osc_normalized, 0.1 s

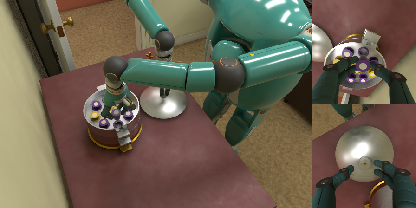R 319 -131 889, 0 0 -100, 49 87 0, 46, tips 0 -32 146, 12 30 147, -12 31 146. L 575 -54 967, 4 -17 -98, 98 21 0, 24, tips 0 21 146, 12 -20 147, -12 -21 146. Base. Camera 772 508 1680, -36 -55 -75, -84 55 0

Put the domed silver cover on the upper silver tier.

[0.000, 0.000, 0.000, 0.000, 0.000, 0.000, 0.27, 0.000, 0.000, 0.000, 0.000, 0.000, 0.000, 0.000, 0.000, 0.000, 0.004, 0.000, -0.019, 0.000, 0.000, 0.000, 0.85, 0.000, 0.000, 0.000, 0.000, 0.000, 0.000, 0.000, 0.000, 0.000, 0.000, 0.000, 0.000]
